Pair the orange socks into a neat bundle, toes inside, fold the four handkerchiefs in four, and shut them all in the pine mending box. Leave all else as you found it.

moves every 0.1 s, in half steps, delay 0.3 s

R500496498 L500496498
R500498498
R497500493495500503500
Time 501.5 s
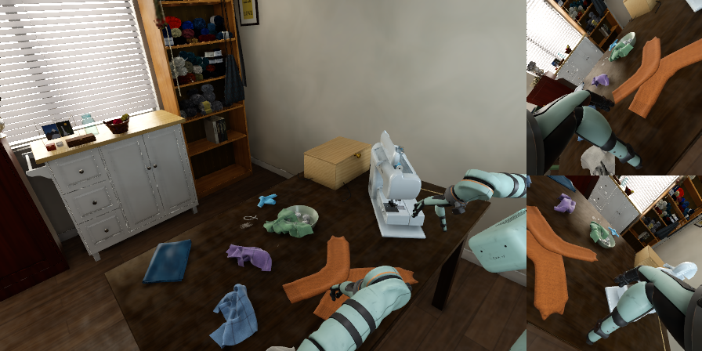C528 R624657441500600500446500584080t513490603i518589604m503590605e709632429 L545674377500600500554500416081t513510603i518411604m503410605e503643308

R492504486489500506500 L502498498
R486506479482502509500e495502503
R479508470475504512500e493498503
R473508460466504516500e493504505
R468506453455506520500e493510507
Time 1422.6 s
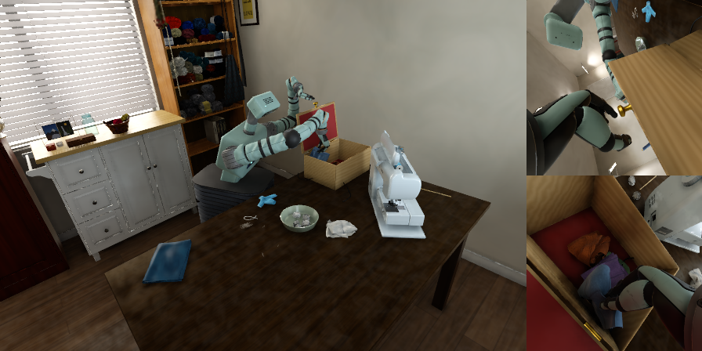C528 R568674637461583540558556441000t516530607i517543606m503540607e522629576 L565611686582536457542511590022t513485604i513437605m505463562e538662750

R502520490495500493500
R509518485493500493500
R512518480491502492500
R514516478492502490500
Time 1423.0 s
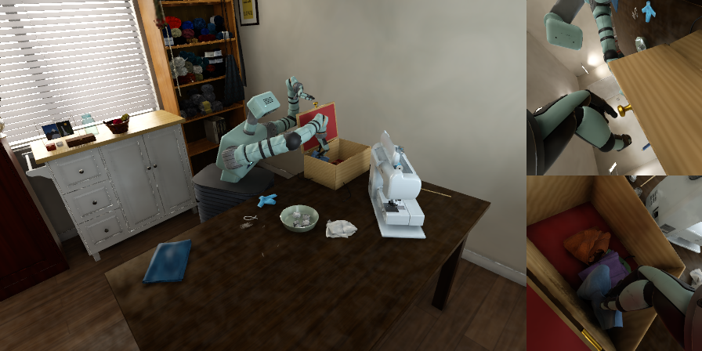C528 R568680636462585537559553439000t516530607i517543606m503540607e523631575 L565611686582536457542511590022t513485604i513437605m505463562e538662750

R517514477492502490500
R516514479490502490500
R514514480490502490500
R512514482490502490500
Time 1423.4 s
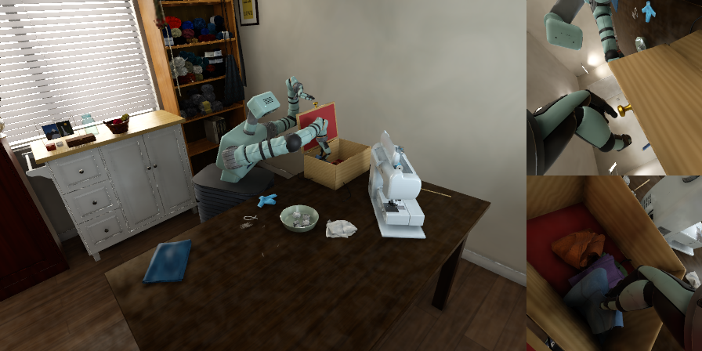C528 R571685632468589533561546436000t516530607i517543606m503540607e523633574 L565611686582536457542511590022t513485604i513437605m505463562e538662750

R512512482490502490500
R511510484490500490500e504516503
R509510483490500490500
R509510483490502490500
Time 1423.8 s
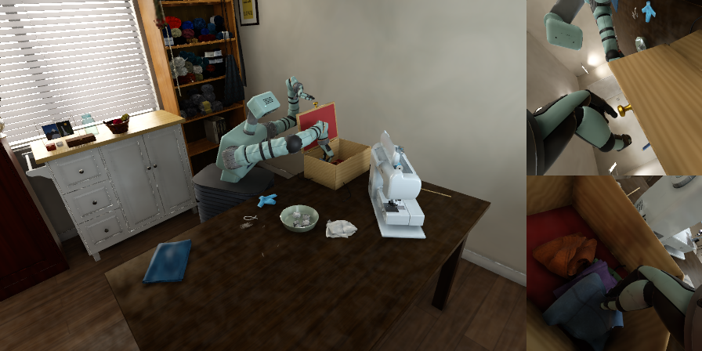C528 R575689627474593526563537432000t516530607i517543606m503540607e523634573 L565611686582536457542511590022t513485604i513437605m505463562e538662750

R511508484490502488500
R509510483490502490500
R509510485490502490500
R509508485490502490500
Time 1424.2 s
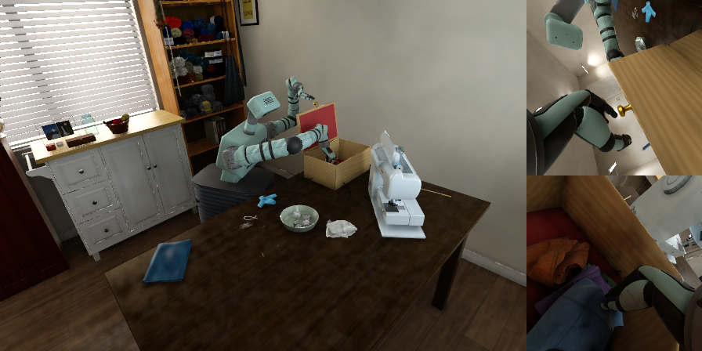C528 R578692623481596519565526429000t516530607i517543606m503540607e524636573 L565611686582537457542511590022t513485604i513437605m505463562e538662750

R509508485490502490500
R509508485492502490500
R509508485491500492500
R507506487491500492500
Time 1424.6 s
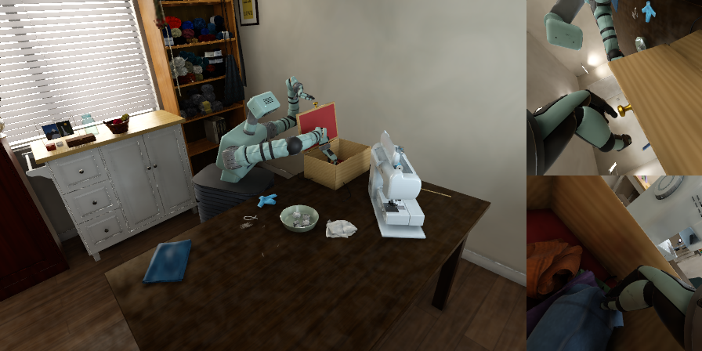C528 R581695620489599511566516426000t516530607i517543606m503540607e524637574 L565611686582536457542511590022t513485604i513437605m505463562e538662750

R506504489491502492500
R506504489491502492500
R506504489493500493500
R506506489493500493500
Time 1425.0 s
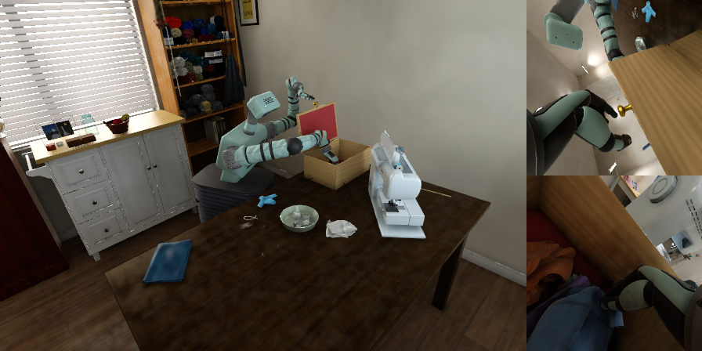C528 R584697617495600504566506425000t516530607i517543606m503540607e524638574 L565611686582537457542511590022t513485604i513437605m505463562e538662750

R504504491493500495500
R501500494496500497500
hold
hold
